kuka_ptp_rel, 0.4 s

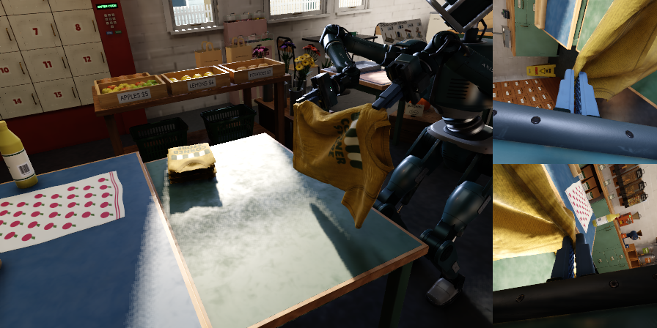R joints 117 37 -120 114 22 -66 -151, 606 -146 280, 97 0 -25, 24 -24 94, 5. L joints 88 40 -59 101 46 -84 -39, 618 195 358, 85 0 -53, -53 0 -85, 5. Torso joints 285. Base. Camera 1198 727 618, -35 -81 -47, -90 43 -7

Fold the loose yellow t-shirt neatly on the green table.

R: PTP_REL {A1 5.84, A2 -0.06, A3 -1.35, A4 -2.52, A5 5.89, A6 4.46, A7 -11.20}
R: GRIP(3.3)
L: PTP_REL {A1 -1.20, A2 0.34, A3 -1.64, A4 -0.65, A5 -1.13, A6 2.60, A7 0.61}
L: GRIP(0.0)
SET_torso({t1 2.3})
